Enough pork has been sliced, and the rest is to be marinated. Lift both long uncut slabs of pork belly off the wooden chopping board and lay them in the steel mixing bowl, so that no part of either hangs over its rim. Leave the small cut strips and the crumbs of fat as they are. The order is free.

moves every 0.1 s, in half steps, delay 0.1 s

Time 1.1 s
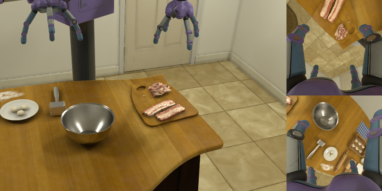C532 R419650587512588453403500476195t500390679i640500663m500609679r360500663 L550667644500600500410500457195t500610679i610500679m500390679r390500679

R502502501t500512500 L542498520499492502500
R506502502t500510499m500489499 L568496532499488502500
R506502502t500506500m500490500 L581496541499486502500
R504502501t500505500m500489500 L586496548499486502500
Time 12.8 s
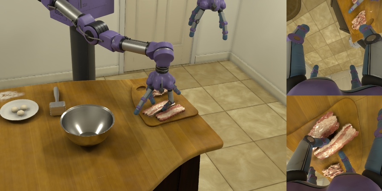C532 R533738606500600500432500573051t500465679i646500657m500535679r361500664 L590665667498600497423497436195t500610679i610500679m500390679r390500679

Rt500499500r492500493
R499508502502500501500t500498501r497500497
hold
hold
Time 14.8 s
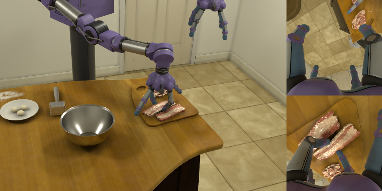C532 R533738607500600500432500573036t500467679i646500657m500523681r354500657 L589665668498600497423497436195t500610679i610500679m500390679r390500679

R500512500t500508497i499500502m500486493r502500502
Rt500517493i496500504m500475485r507500506
Rt500524488i492500506m500467477r507500506
Ri492500506r508500506
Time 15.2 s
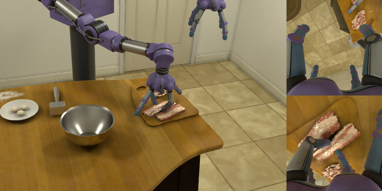C532 R533739606500600500432500573023t500472678i645500659m500515678r356500659 L590665668498600497423497436195t500610679i610500679m500390679r390500679

Ri492500506m501478484r508500506
Ri492500506m501485490r508500506
Ri492500505m501489493r508500505
Ri492500505r508500505
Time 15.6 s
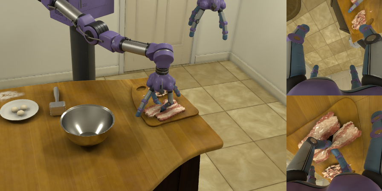C532 R533739606500600499432501573004t500475677i634500667m499499667r366500667 L590665668498600497423497436195t500610679i610500679m500390679r390500679

Ri492500505r508500505
R498504503i492500505r508500505
R498498503i491500505r508500504
R499494502i492500504
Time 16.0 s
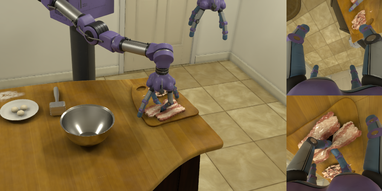C532 R533739606500600499432501573004t500475677i624500673m499498667r376500673 L590665668498600497423497436195t500610679i610500679m500390679r390500679

R499490502r504500502
R497480501498500499500i496500501r504500501
R497470501498500496500r503500501
R498462503496500492500t500518490m501492496
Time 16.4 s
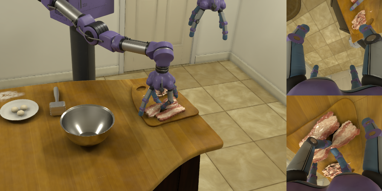C532 R533736606501600499432501573002t500475677i616500677m499496666r383500676 L590665668498600497423497436195t500610679i610500679m500390679r390500679

R498458503492500490500
R495462504491500489500t500519490m501492497
R495462504490500486500t500520489m501491496
R494466505489500485500m501490495
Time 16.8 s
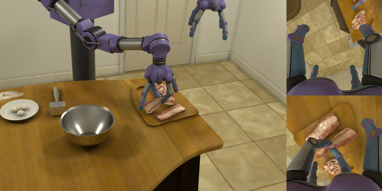C532 R533728607508599494432510573000t500475678i615500677m499495665r384500677 L590665668498600497423497436195t500610679i610500679m500390679r390500679

R494470505489500488500t500522488m501489494
R495476504491500489500
R496482502492500490500
R497490501495500494500t500523486m501489492
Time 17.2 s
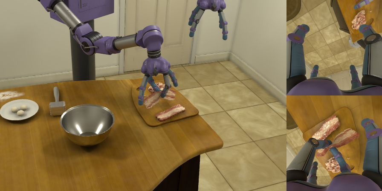C532 R532721608518597486434523571000t500475679i615500677m499494667r384500677 L590665668498600497423497436195t500610679i610500679m500390679r390500679

R500496500
hold
Rm502488492
Rt500522487
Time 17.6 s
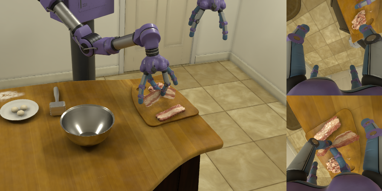C532 R532720608521596483435527571000t500476679i615500677m498494668r384500677 L590665668498600497423497436195t500610679i610500679m500390679r390500679

hold
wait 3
Ri496500501r503500501
Ri492500503r505500502
Ri487500505r513500505
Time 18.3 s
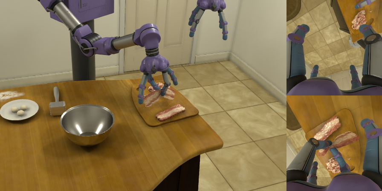C532 R531720608521596484435526571000t500476679i613500677m498494668r386500677 L590665668498600497423497436195t500610679i610500679m500390679r390500679

Ri486500504r514500505
Ri486500504r514500504
Ri486500503r514500504
Ri486500503r514500503
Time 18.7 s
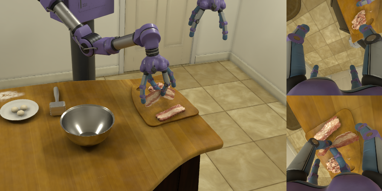C532 R531720608521596484435526571000t500476679i596500682m498494668r402500683 L590665668498600497423497436195t500610679i610500679m500390679r390500679

Ri486500502r514500503
Ri486500502r513500502
Ri488500501r511500501
Ri490500500
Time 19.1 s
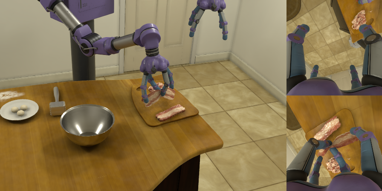C532 R531720608521596484435526571000t500476679i579500685m498494668r418500686 L590665668498600497423497436195t500610679i610500679m500390679r390500679

Rr505500500
R500496500i494500499r506500499
R497480498496500495500i494500499r506500499
R493460495494500491500i494500498r505500499
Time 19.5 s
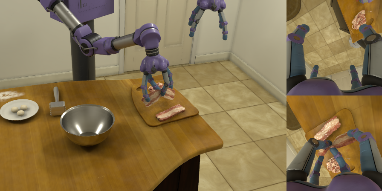C532 R531720608521596483435527571000t500476679i570500685m498494668r426500686 L590665667498600497423497436195t500610679i610500679m500390679r390500679

R482444487492504487500i495500498r505500499
R473438476489506485500i495500498r505500498
R457438460487508486500i494500498r505500498
R443440449489512488500i494500498r505500498
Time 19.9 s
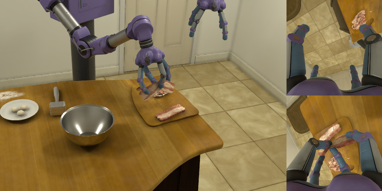C532 R527708604530592475440538570000t500476679i563500682m498494668r433500684 L590665668498600497423497436195t500610679i610500679m500390679r390500679

R434450440492514490500i494500498r506500498
R428462435493516493500i495500498r506500498
R425472433493516495500r506500498
R423478432495516497500i498500499r506500498
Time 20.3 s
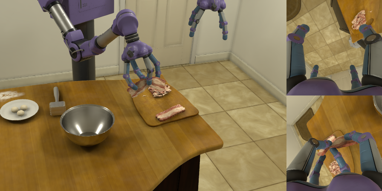C532 R513698590533588466451547573000t500476679i556500680m498494668r439500681 L590665668498600497423497436195t500610679i610500679m500390679r390500679

R420486433497516498500r505500498
R419494434498516499500
R417498433500518500500
R417498433500518500500
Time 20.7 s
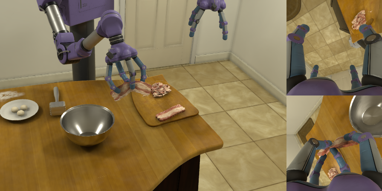C532 R495695575530587461461549578000t500476679i555500679m498494668r445500679 L590665667498600497423497436195t500610679i610500679m500390679r390500679

R418500436500516500500
R417500438502516501500
R421500443502516501500
R427500447502514501500
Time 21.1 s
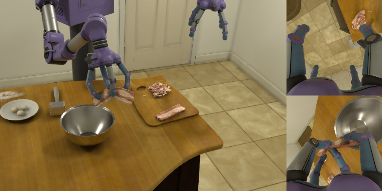C532 R477695561525587458471548583000t500476679i555500679m497494668r445500679 L590665667498600497423497436195t500610679i610500679m500390679r390500679

R434502454503512502500
R442502460503512502500
R456502469505510503500
R467502477505506503500
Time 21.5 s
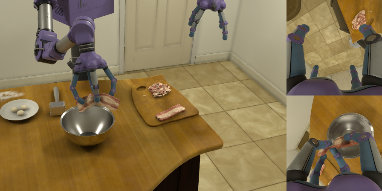C532 R464696552520589459478545586000t500476679i555500679m497494668r445500679 L590665667498600497423497436195t500610679i610500679m500390679r390500679

R482500487503504502500
hold
R500500500
hold
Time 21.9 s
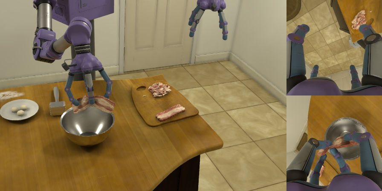C532 R460696549518590460479543588000t500476679i555500679m497494668r445500679 L590665668498600497423497436195t500610679i610500679m500390679r390500679

hold
hold
R496516495
R492534490
R489550488500502500500
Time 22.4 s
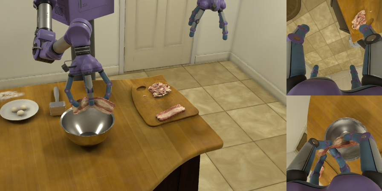C532 R460699549518590460479543588000t500476679i555500679m497494668r445500679 L590665668498600497423497436195t500610679i610500679m500390679r390500679

R489556488
R491562492500502500500
R493566495
R498564499
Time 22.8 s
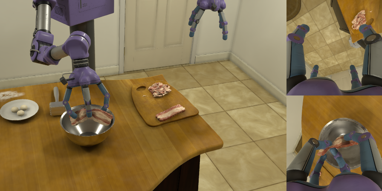C532 R458711546517590460481542588000t500476679i555500679m497494668r445500679 L590665667498600497423497436195t500610679i610500679m500390679r390500679

R500556500
R500548500
R500540500
R500532500
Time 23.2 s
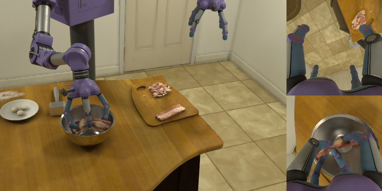C532 R458723546517590460481543588000t500476679i555500679m497494668r445500679 L590665667498600497423497436195t500610679i610500679m500390679r390500679

R502524501
R502514501
hold
hold
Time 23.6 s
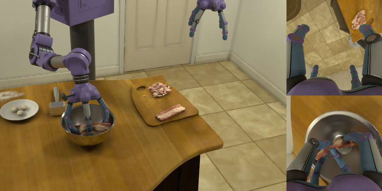C532 R458727546517590460481543588000t500476679i555500679m497494668r445500679 L590665668498600497423497436195t500610679i610500679m500390679r390500679

R500500500
Rt500502496m503513509
Rt500490498m503507502
Rt500489499m502507502
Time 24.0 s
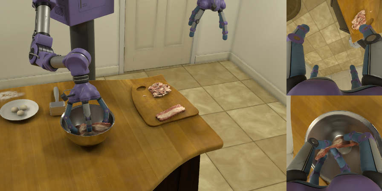C532 R458727546517590460481543588008t500472679i555500679m498500672r445500679 L590665668498600497423497436195t500610679i610500679m500390679r390500679

Rt500485500m501507501
Rt500486501m500507501
Rt500490501m500507501
Rm500507501
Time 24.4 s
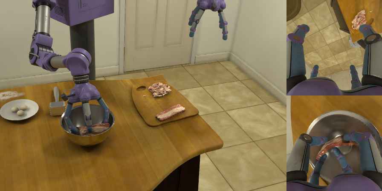C532 R458727546517590460481543588033t500455678i555500679m500508673r445500679 L590665668498600497423497436195t500610679i610500679m500390679r390500679

Rm500507500
Rm500507500
Rm500507500
Rm500509502
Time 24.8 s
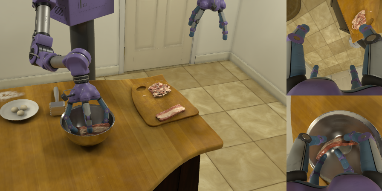C532 R458727546517590460481543588043t500453679i555500679m500515673r445500679 L590665668498600497423497436195t500610679i610500679m500390679r390500679

Rm500510503
Rm500511503
R500498500m500511503
R500480500m500511502
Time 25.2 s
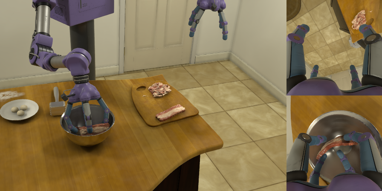C532 R458727546517590460481543588055t500453679i555500679m500527676r445500679 L590665668498600497423497436195t500610679i610500679m500390679r390500679

R500458500m500511502
R500438500m500511502
R500426500m500512502
R498418499m500508501
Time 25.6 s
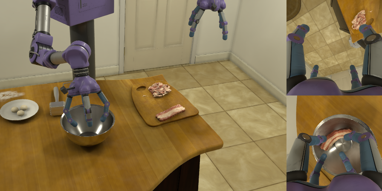C532 R458717546517590460481543588068t500453679i555500679m500541678r445500679 L590665668498600497423497436195t500610679i610500679m500390679r390500679

R500420500
R500430500
R500444500
R500468500
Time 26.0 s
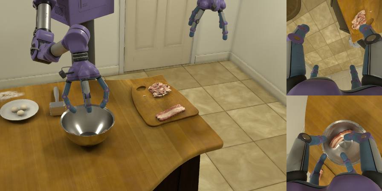C532 R458701546517590460481543588075t500453679i555500679m500547679r445500679 L590665668498600497423497436195t500610679i610500679m500390679r390500679

R501490498
hold
hold
R519496511497498498500t500495500i537500503m500506500r463500503
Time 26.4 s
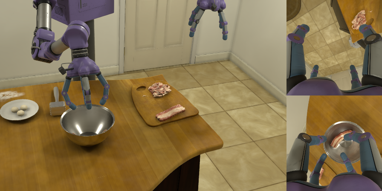C532 R458699546517590460481543588075t500453679i555500679m500547679r445500679 L590665667498600497423497436195t500610679i610500679m500390679r390500679

R542492524493494495500t500483500i582500485m500518500r417500485
R560492537493492495500t500472500i580500478m500529500r420500479
R571494542495490497500t500466500i550500477m500535500r450500477
R582496547497488498500t500474499i519500487m500528499r482500487
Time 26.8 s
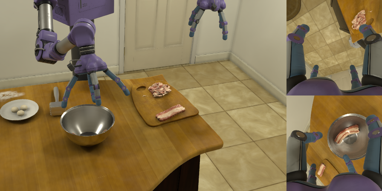C532 R467697552521588457478547586119t500430679i634500667m500569680r366500667 L590665668498600498423497436195t500610679i610500679m500390679r390500679

R587496553498488499500t500485499i507500494m500516499r492500494
R589496557499486497500i504500497
R589498557499486497500
R588500556499488497500
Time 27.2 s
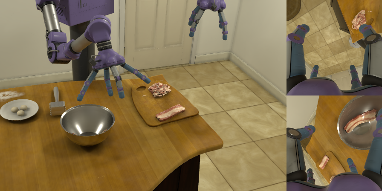C532 R486696563527587459471548582161t500409679i646500657m500590679r354500658 L590665668498600498423497436195t500610679i610500679m500390679r390500679

R588500559501488498500
R587502560501486498500
R586504559501486498500
R584510561503486499500
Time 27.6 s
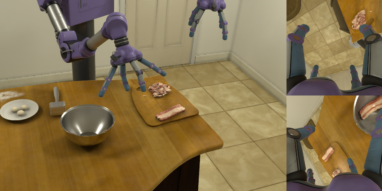C532 R505697576532587462463548579162t500409679i646500657m500590679r354500657 L590665668498600498423497436195t500610679i610500679m500390679r390500679

R583512562503488499500
R583518562503488499500
R579524562503488499500
R572532557504488501500
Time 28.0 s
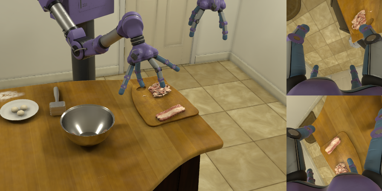C532 R523700590535588467456547577162t500409679i646500657m500590679r354500657 L590665668498600498423497436195t500610679i610500679m500390679r390500679

R564538552504490501500
R552542541504492501500
R539546532503494502500
R522546520503496502500
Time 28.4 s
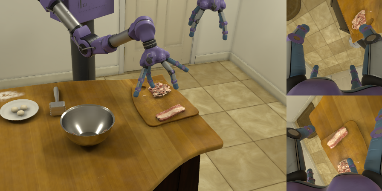C532 R536708600536589472450544575162t500409679i646500657m500590679r354500657 L590665668498600498423497436195t500610679i610500679m500390679r390500679

R512540511503498502500
R505524503
hold
hold
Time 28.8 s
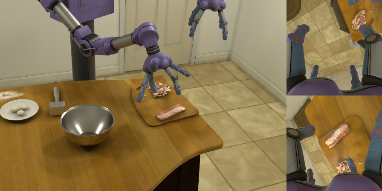C532 R539715603535590474449542575162t500409679i646500657m500590679r354500657 L590665667498600497423497436195t500610679i610500679m500390679r390500679

hold
R499506502503498507500t500502500m500498500
R501512503508498513500
R504518505512498518500m500499500
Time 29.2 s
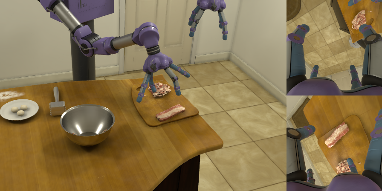C532 R539716603532591475447539575160t500410679i646500657m500590679r354500657 L590665668498600497423497436195t500610679i610500679m500390679r390500679

R503524507515496520500
R502528508516496523500
R500530507517496524500
R503530507516496523500
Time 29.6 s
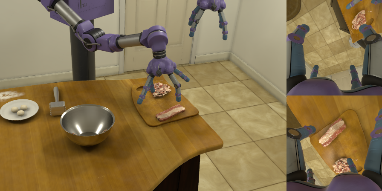C532 R539722605517598486440521577159t500411678i646500657m500589679r354500657 L590665667498600497423497436195t500610679i610500679m500390679r390500679

R501530506514496519500
R499536504510498514500
R500540500508498510500
R500542500505500506500
